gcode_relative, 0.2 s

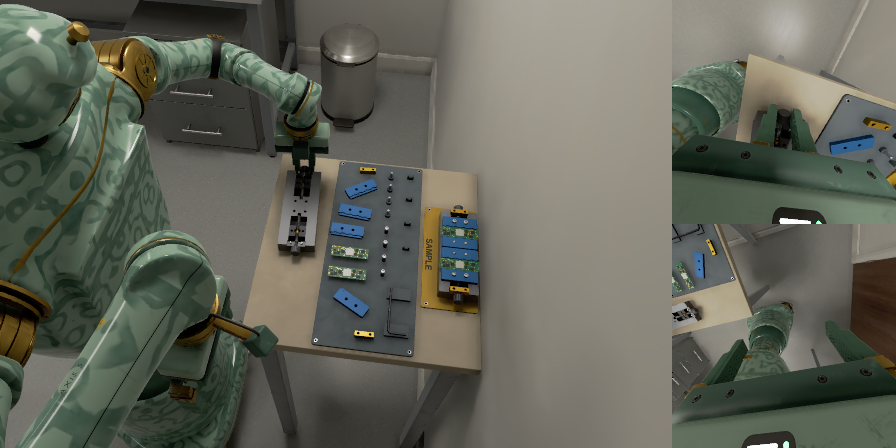R 348 -212 1155, 0 0 -100, 0 -100 0, 110. L 364 330 877, 1 0 -100, 100 9 1, 20. Base. Camera 525 -419 1804, -6 55 -83, 99 13 1

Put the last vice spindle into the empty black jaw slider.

T2 G91 G1 X-0.1 Y-0.1 Z0.0 A0.0 B0.0 C0.0 S32.4
